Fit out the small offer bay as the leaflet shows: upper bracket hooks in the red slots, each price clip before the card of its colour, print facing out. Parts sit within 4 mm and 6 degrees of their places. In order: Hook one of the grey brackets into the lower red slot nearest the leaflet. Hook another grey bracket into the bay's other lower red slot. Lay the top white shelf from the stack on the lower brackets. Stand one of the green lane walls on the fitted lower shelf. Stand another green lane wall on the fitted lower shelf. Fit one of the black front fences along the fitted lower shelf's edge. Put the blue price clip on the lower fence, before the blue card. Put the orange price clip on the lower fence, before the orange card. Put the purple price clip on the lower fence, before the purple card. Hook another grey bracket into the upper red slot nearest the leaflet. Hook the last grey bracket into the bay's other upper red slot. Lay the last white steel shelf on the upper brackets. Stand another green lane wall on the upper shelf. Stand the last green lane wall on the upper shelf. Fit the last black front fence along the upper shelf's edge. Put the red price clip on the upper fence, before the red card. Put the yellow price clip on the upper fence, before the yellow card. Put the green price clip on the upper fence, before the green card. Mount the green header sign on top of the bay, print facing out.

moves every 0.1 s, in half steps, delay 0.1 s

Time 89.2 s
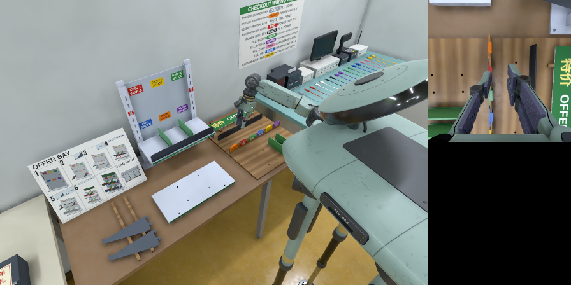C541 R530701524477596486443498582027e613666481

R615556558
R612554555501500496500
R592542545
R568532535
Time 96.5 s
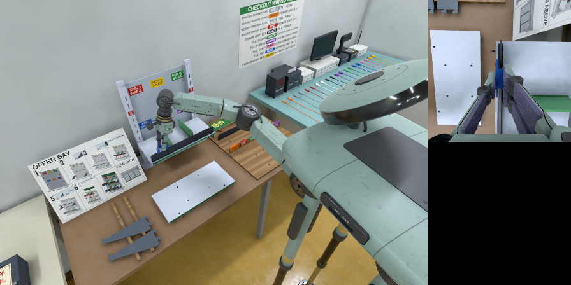C541 R429688468479597485441500581010e529651469

R499512501
R500512500
R500512500
R500512500
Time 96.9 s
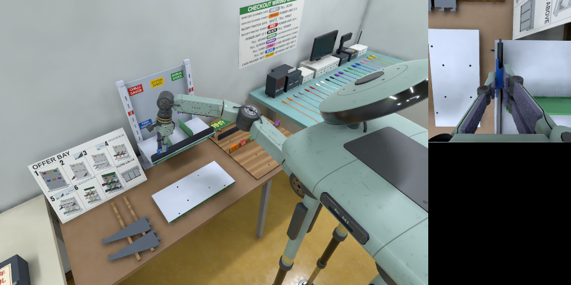C541 R429690468479597485441500581010e529652470

R500512500
R500512500
R499512501
R500512500
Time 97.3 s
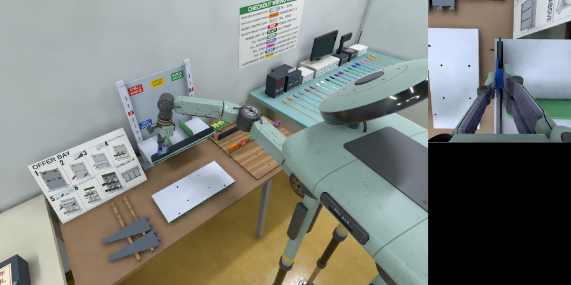C541 R429693468479597485441500581010e529653470

R500510500
hold
hold
R500500500
